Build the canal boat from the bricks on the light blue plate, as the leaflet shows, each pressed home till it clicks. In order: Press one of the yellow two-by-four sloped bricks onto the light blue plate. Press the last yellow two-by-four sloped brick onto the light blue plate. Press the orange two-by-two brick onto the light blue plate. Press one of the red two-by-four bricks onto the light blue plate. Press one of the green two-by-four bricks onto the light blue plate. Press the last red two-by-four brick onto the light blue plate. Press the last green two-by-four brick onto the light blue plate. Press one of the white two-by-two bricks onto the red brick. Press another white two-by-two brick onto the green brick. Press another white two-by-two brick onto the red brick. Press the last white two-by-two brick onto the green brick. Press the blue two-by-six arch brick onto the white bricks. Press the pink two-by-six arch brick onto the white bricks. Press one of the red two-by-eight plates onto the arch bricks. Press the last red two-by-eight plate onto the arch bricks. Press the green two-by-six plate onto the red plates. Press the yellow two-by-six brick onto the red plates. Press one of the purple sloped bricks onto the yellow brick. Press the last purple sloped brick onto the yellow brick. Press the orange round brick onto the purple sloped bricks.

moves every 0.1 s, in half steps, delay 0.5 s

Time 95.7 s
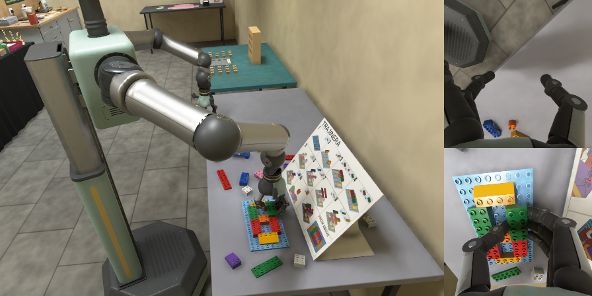C535 R530691428503600503600497507026t500478644i523521646m500521646r477522646e490581375 L466685585500600500567500574076t500548645i523398629m500454646r477399631e407585619

hold
R497502499
R497504499
R498506501
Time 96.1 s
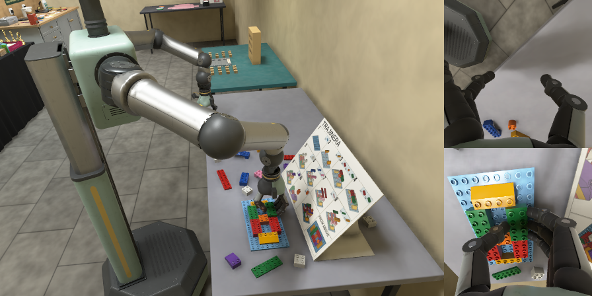C535 R530692428503600500600497507026t500478644i523521646m500521646r477522646e491582377 L466685585500600500567500574076t500548645i523398629m500454646r477399631e407585619

R498506501
R496510499
R492518496
R489528493
R487536492
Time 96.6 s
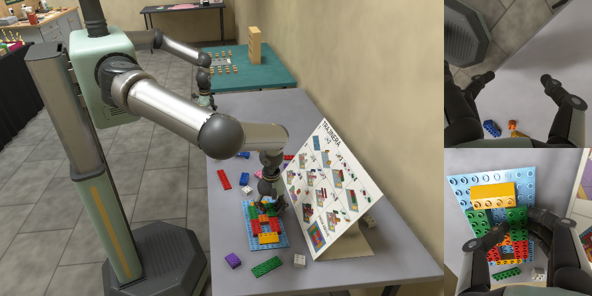C535 R530693428503600500600497507026t500478644i523521646m500521646r477522646e491582377 L466685585500600500567500574076t500548645i523398629m500454646r477399631e407585619

R487532492
hold
hold
R494518496t500518493i500488497m500489497r500488497
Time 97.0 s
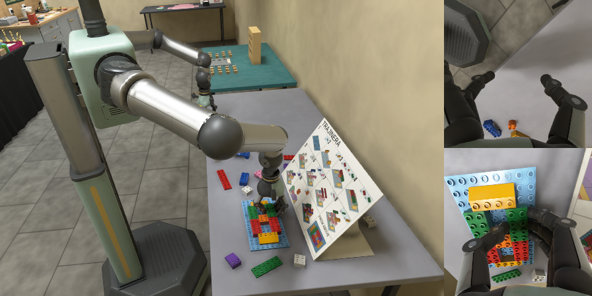C535 R530695428504600500600496507025t500479644i523521646m500522646r477522646e491583377 L465685585500600500567500574076t500548645i523398629m500454646r477399631e408585619

R497506497t500506498i500496499m500496499r500496499
R499502498t500499500i500500501m500500501r500501500
R497500499i500501500m500501500
R497500499i500501500m500501500r500501500
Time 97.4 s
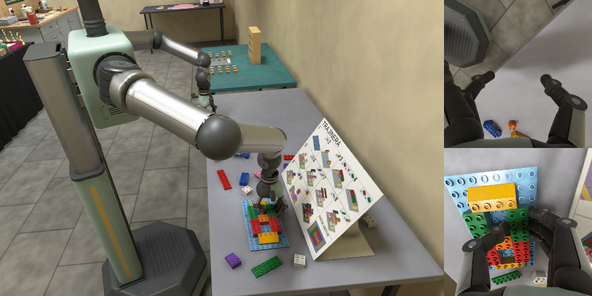C535 R529695428504600500600496507025t500480643i523522646m500523646r477523646e491583377 L465685585500600500567500574076t500548645i523398629m500454646r477399631e408585619

Rt500500499i500501500m500501500r500501500
R498498501t500498500i500503500m500503500r500503500
Rt500493501i500507500m500507500r500506500
Rt500491501i500507499m500506500
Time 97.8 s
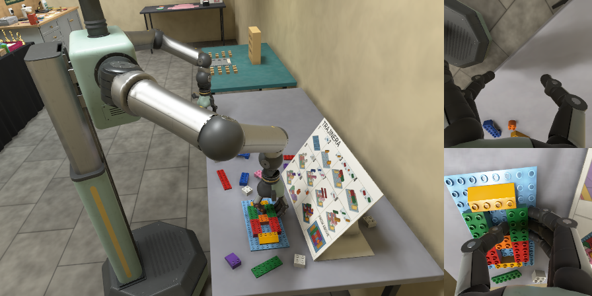C535 R530695428503600500600497507029t500477644i523524647m500524646r477524646e491583377 L466685585500600500567500574076t500548645i523398629m500454646r477399631e408585619

Rt500493501i500504499m500503500r500503500
Ri500501500
hold
hold
R499498503
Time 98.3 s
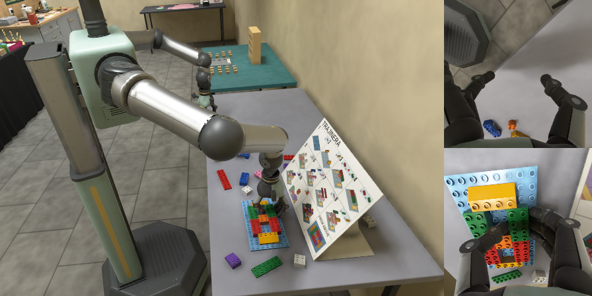C535 R530695428503600500600497507041t500471644i523530646m500530646r477530646e491583377 L466685585500600500567500574076t500548645i523398629m500454646r477399631e407585619

hold
R498498501
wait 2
R497472503500496500500
R494448508500490500500e501474496
